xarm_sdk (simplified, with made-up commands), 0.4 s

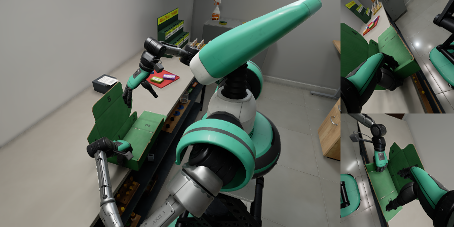R 381 -32 1118, -14 -15 -98, 75 63 -21, 96, tips 15 -12 123, 21 105 124, 4 106 126, -12 106 122, -28 104 102. L 401 115 880, -1 0 -100, -7 100 0, 31, tips 15 -26 123, 21 -72 125, 4 -73 125, -13 -72 122, -27 -72 109. Base. Camera 27 545 1594, 28 -72 -63, -92 -39 3
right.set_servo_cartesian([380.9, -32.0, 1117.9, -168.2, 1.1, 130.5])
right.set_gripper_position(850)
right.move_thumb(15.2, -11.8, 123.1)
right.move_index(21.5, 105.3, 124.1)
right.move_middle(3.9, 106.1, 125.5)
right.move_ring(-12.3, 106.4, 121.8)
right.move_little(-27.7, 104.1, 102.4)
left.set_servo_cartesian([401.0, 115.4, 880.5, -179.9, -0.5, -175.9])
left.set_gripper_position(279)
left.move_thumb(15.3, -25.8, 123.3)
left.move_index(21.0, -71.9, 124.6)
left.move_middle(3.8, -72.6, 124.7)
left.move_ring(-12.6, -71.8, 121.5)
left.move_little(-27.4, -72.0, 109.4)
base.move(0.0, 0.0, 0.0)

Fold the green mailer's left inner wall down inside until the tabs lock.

right.set_servo_cartesian([386.7, -27.9, 998.4, -174.0, 3.4, 155.8])
right.move_thumb(15.2, -12.0, 123.4)
right.move_index(21.4, 105.5, 124.1)
right.move_middle(3.9, 106.3, 125.5)
right.move_ring(-12.3, 106.6, 121.8)
right.move_little(-27.6, 104.3, 102.4)
left.set_servo_cartesian([401.5, 120.2, 881.3, -179.9, -0.4, -176.0])
left.set_gripper_position(71)
left.move_thumb(15.8, -39.4, 119.9)
left.move_index(20.2, -61.0, 122.6)
left.move_middle(3.8, -64.9, 123.4)
left.move_ring(-12.6, -68.6, 121.5)
left.move_little(-27.5, -67.3, 109.4)
base.move(0.1, 0.1, 0.0)
